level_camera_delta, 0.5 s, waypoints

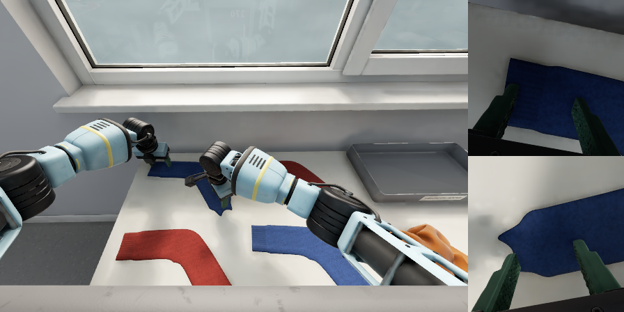R -50 586 334, -1 100 0, -51 -1 86, 60. L -301 588 489, 0 98 18, 100 1 -2, 60. Base. Head 0 48. Camera 1379, 0 74 67, 100 0 0

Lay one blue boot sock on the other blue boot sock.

R502515496499500499500 L500514498498500500500 B500500500 E500500
